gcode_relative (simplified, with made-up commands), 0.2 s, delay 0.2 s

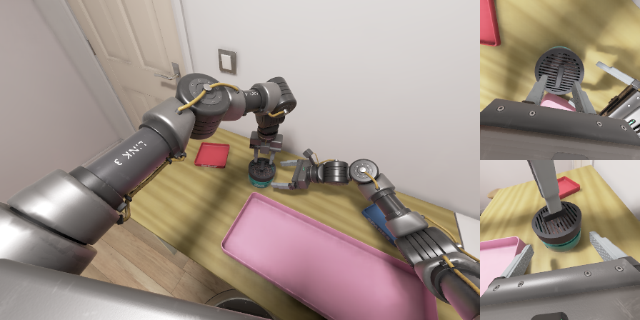R 604 -64 69, 24 83 -50, 96 -27 0, 110. L 622 7 122, 0 0 -100, -2 -100 0, 49. Base. Camera 127 13 656, 66 12 -74, 17 -98 0

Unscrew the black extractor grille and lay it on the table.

T1 G91 G1 X4.7 Y15.7 Z-12.7
T2 G91 G1 X0.1 Y0.0 Z-6.2 A0.0 B0.0 C0.0 S28.0
